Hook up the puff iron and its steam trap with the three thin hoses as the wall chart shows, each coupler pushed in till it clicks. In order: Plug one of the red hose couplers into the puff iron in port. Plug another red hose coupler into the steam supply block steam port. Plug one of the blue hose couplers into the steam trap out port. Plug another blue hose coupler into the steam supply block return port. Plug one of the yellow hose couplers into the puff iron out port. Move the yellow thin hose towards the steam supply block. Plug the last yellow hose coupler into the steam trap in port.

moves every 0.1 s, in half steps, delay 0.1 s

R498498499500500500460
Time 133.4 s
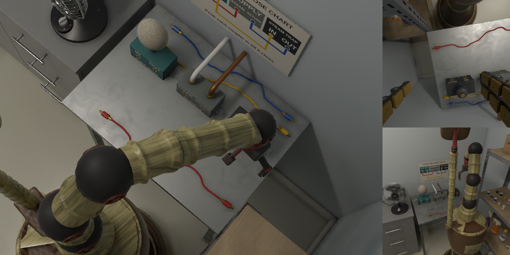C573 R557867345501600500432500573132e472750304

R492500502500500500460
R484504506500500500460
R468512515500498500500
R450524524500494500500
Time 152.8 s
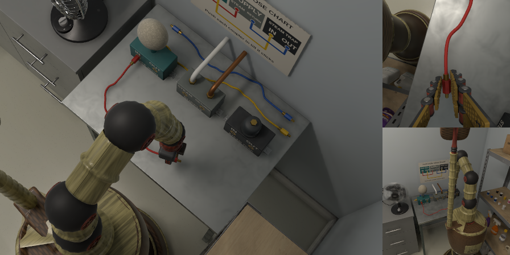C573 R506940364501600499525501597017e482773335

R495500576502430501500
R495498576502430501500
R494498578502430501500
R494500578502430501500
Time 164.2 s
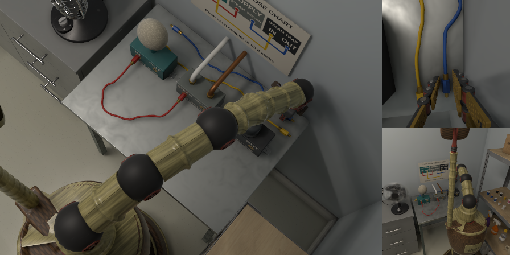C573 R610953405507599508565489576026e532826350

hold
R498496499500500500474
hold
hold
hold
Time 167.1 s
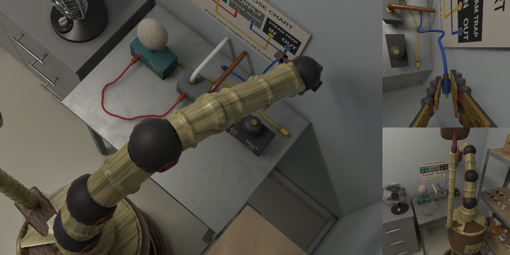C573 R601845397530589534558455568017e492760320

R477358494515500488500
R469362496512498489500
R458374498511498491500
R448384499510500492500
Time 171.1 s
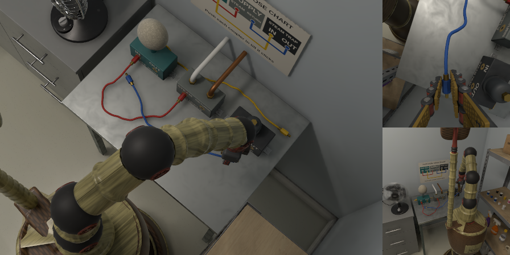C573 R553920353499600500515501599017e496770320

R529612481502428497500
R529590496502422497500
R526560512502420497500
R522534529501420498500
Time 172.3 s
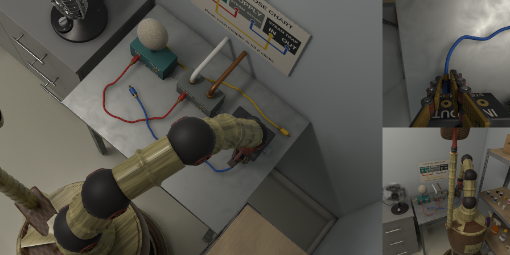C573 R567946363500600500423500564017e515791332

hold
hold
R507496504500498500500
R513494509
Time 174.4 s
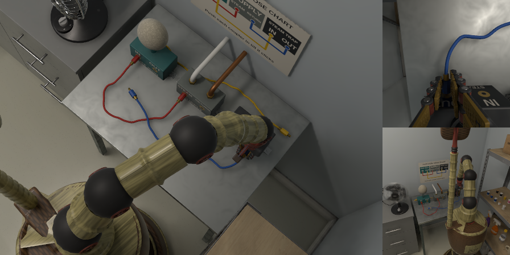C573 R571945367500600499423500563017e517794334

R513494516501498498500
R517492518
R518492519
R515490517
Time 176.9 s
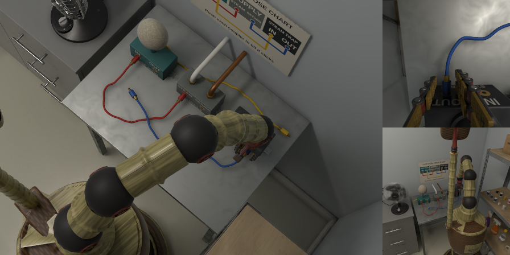C573 R572946367500600500422500563039e516793334

R487476487
R481460475
R472452467
R468460464
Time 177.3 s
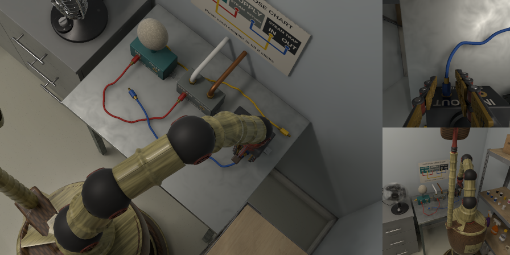C573 R569941365501600500422500563039e514789332

R468476469
R461494486499496502500
R451504508499492502500
R431508535499482502500
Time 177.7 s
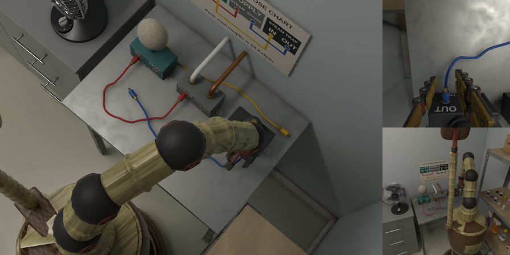C573 R561937359500600500421500561039e507782329

R413504555500472500500
R397500568500458500500
R390498575500448500500
R388500577502444501500
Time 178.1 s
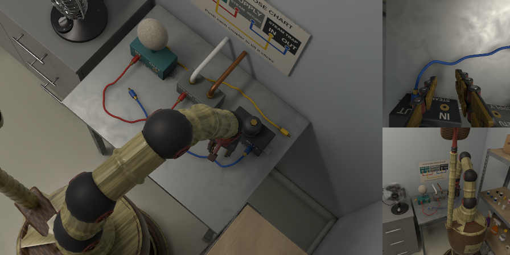C573 R542938372501600499408501540039e497780337

R390500578501442503500
R390500578501442503500
R390500578502442504500
R390500578502442504500
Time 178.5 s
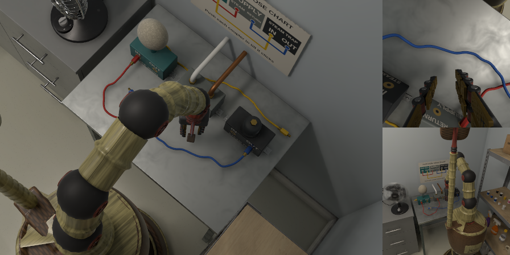C573 R519939389501600499400501499039e484780348

R390500578502442501500
R390500578502444501500
R392500575502448504500
R404498568502460504500
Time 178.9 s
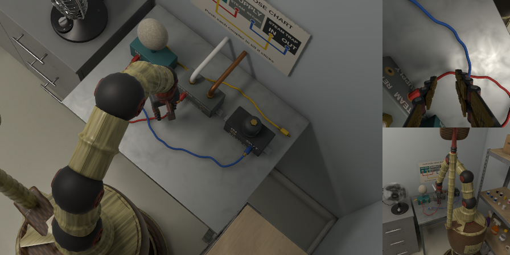C573 R495940406501600499409501458039e471782357

R417498560502474504500
R433498549503486502500
R448498538502494501500
R466498525
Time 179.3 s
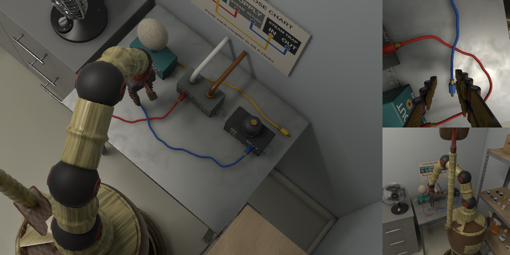C573 R479940418501600499417500444039e464783362

R479498513
R492496504
R497494501
hold
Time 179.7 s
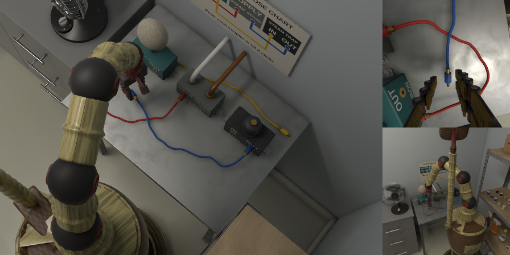C573 R474940422500600500418500443039e461784364

hold
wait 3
R502496497
hold
hold
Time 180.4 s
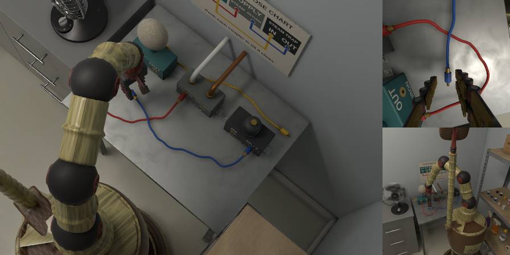C573 R474940422500600500418500443039e461784364

hold
R497506498497500498500
R494516501493500496500
R492532502488500492500
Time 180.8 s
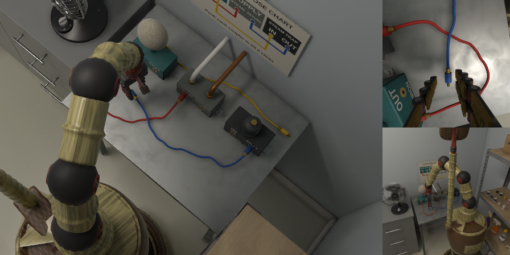C573 R474941422501600498418500443039e461786366

R494542498487502491500
R498542496490502493500
R502532494
R501522491
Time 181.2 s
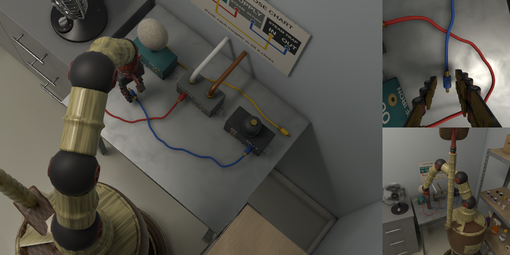C573 R473949423506599490417499444039e459793372

R502514494
hold
hold
hold
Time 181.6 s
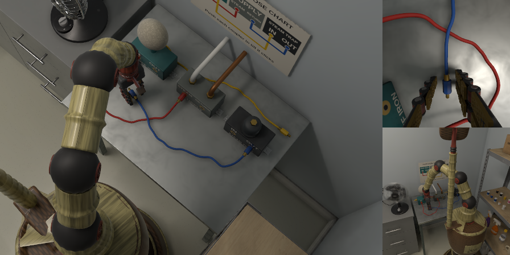C573 R473953422506599490417499444039e460796374

R499498497501500498461
hold
hold
hold
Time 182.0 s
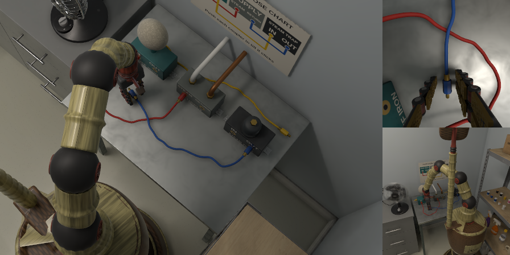C573 R473953422507599491417500444038e459796374

hold
hold
hold
hold
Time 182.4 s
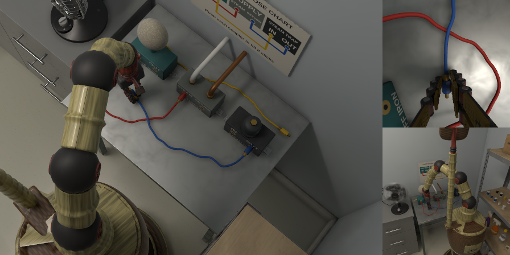C573 R473953422507599491417500444018e459796374

hold
hold
hold
hold
R499484497
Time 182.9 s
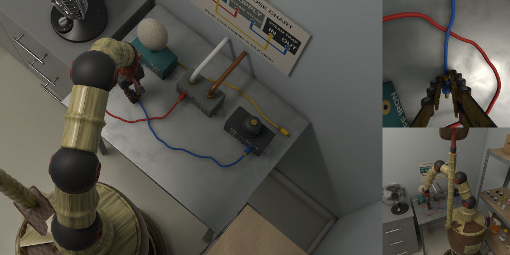C573 R473953422507599491417500444017e459796374

R501468496
R505444496502504501500
R510426492502512501500
R524424482502524501500
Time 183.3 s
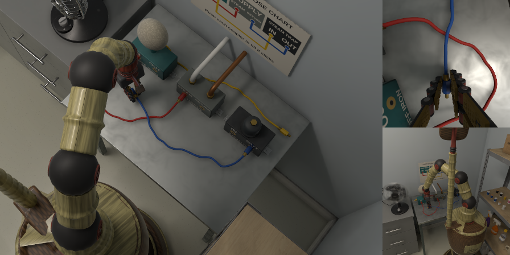C573 R474948422506599491417501445017e459791370

R539434471502538501500
R555454460503552499500
R569472450503560499500
R579488442506566499500
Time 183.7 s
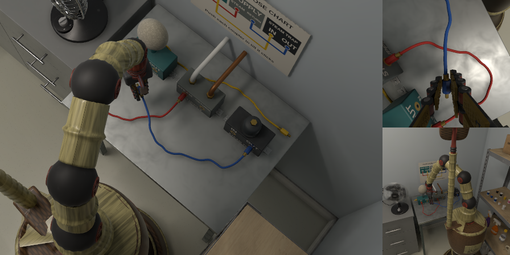C573 R483934415503600493403501474017e466780359

R586496440506570499500
R587498438506570499500
R589500439504570498500
R589506446505568496500
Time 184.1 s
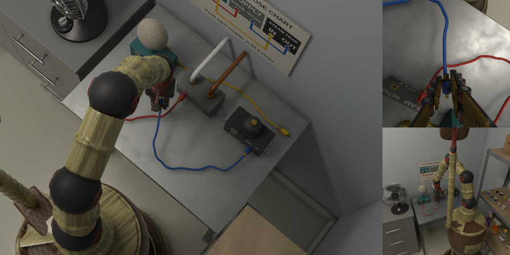C573 R500933404500600496402501519017e474778353

R586514454504562498500
R578526473504544498500
R566536491501526498500
R546538507501512498500
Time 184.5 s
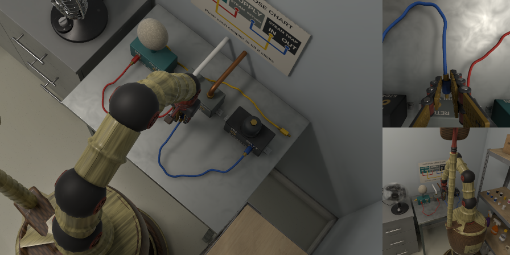C573 R518937395499600500419499559017e485780348

R528532516
R514522514
R509514508
R503504502
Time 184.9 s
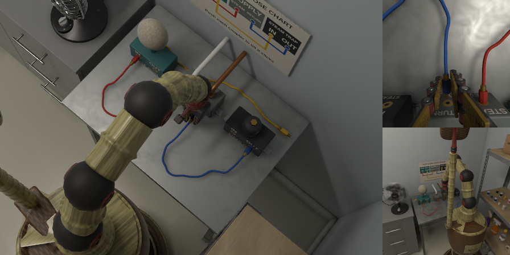C573 R525944398499600500423500563017e491787352

hold
R501496498
hold
R500498500
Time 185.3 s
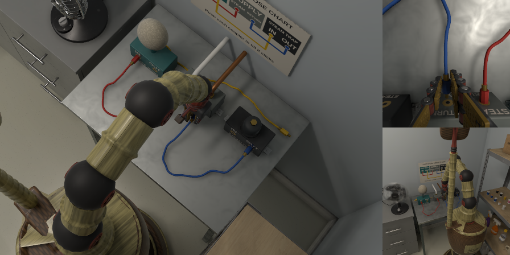C573 R526946398500600500422500563017e492788353

R504496505
R508496510
R509496511
R507496507
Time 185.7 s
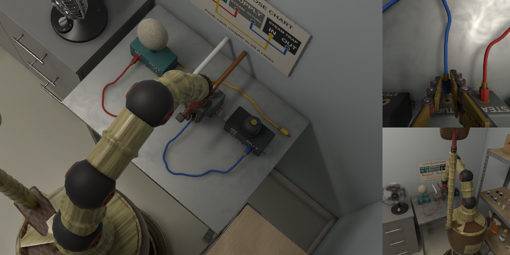C573 R527945400500600500422500563017e492789354

R505496503
R502496501
R502498501
R503498502
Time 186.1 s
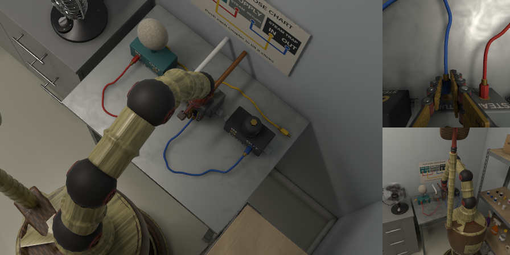C573 R528945401500600500422500563017e492790354

R503498502
hold
R503498499
R503498502
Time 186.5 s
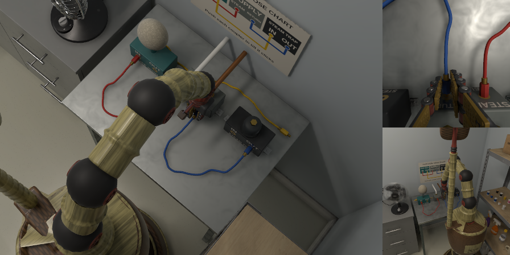C573 R528946402500600500422500563017e493790354

hold
hold
hold
R507496504
R511496509
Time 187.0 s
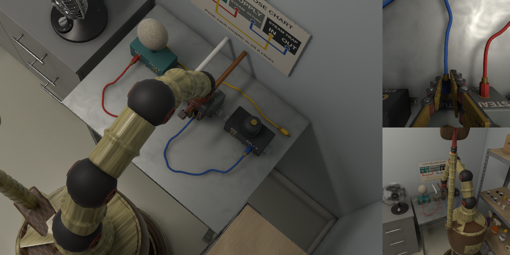C573 R528946402500600500422500563017e493790355

R513496513
R513494513501500498500
R514494514
R517492518
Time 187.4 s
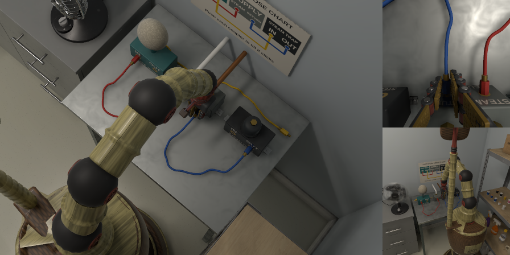C573 R529946403499600499422500563017e494792356

R518492519
R518492519
R517490518
hold
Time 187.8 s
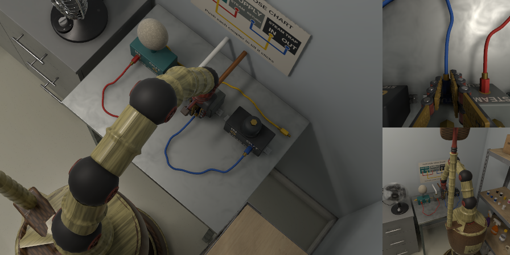C573 R530946404498600498422500563017e494793357

R511492509
R504494501
R499496494
R496496492
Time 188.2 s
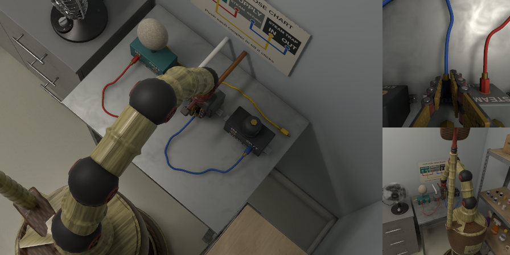C573 R530946404499600499422500563017e494792356

R496496492
hold
hold
R496496492500500500522
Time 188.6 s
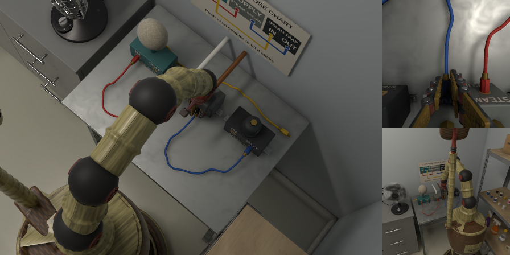C573 R530946404500600500422500563017e493791355

hold
hold
hold
hold
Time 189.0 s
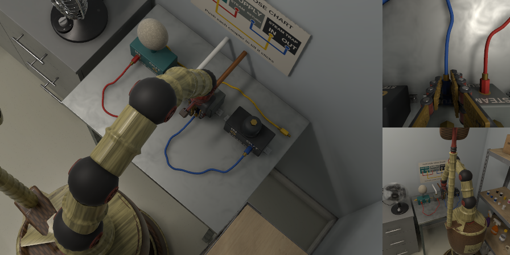C573 R529946403500600500422500563024e493791355

hold
R501498498
hold
hold
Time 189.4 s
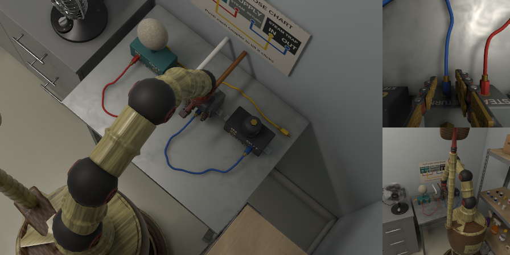C573 R529946403500600500422500563039e493791355

hold
R496488492
R488476485
R481456475
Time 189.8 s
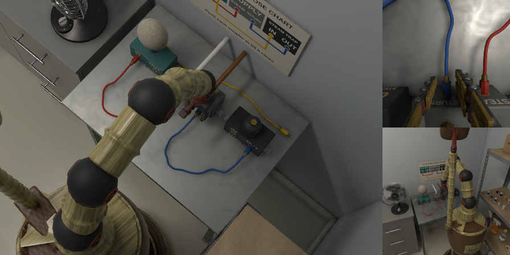C573 R529945402500600500422500563039e493790354

R473442465
R472436462500502500500
R477440463500504500500
R498446463499508502500
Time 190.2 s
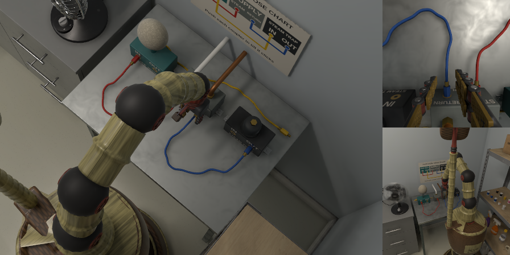C573 R523932395501600501423500564039e485778345

R525452459497514501500
R558454450498526499500
R583454440499538497500
R599454434501552496500
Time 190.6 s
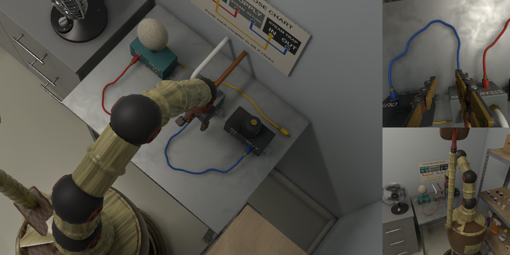C573 R531923386501600500433501574039e486773338

R607454430499560494500
R612454430497564493500
R612456433497564493500
R613460446499564494500
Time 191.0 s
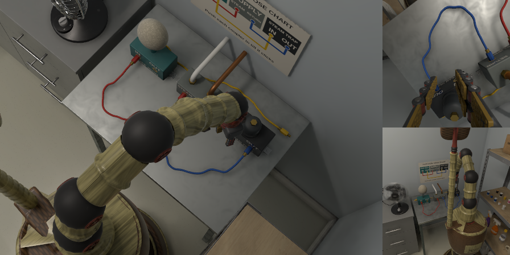C573 R556913370505600499477502597039e493770327

R616464467499562494500
R616472503497560493500
R614482538497560493500
R606490568497560493500
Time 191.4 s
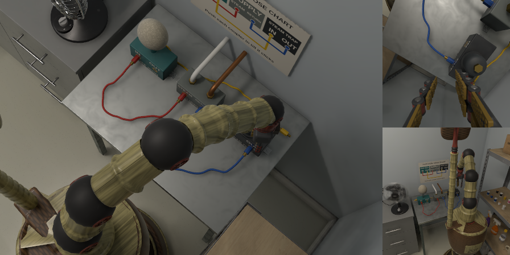C573 R578908368506600496516502599039e501773326

R599498586498562492500
R588510588498560492500
R578526581500554493500
R558554561502544494500
